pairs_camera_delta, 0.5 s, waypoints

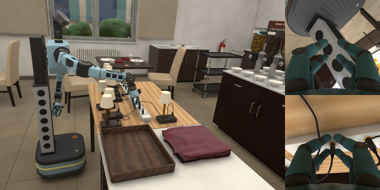R -39 80 1491, 23 89 39, -13 -36 92, 3, tips 18 -10 131, 19 10 131, -19 12 132, -19 -12 132. L -879 202 2085, 14 87 -47, 84 -35 -41, 17, tips 19 17 131, 19 -17 131, -19 -16 131, -19 17 131. Base. Camera 1465, 7 -93 -36

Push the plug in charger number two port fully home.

R: position x=+0 y=+9 z=+4 rotation rx=+0.0 ry=-0.1 rz=+0.1 grip=-1 thumb thumb_x=+0 thumb_y=+0 thumb_z=+0 index index_x=+0 index_y=+0 index_z=+0 middle middle_x=+0 middle_y=-10 middle_z=-4 ring ring_x=+0 ring_y=+11 ring_z=-4 | L: position x=+0 y=+0 z=+0 rotation rx=+0.0 ry=+0.0 rz=+0.1 grip=+1 thumb thumb_x=+0 thumb_y=+0 thumb_z=-1 index index_x=+0 index_y=-1 index_z=-1 middle middle_x=+0 middle_y=+0 middle_z=+0 ring ring_x=+0 ring_y=+0 ring_z=+0 | base forward=+0 left=+0 turn_left=+0.0
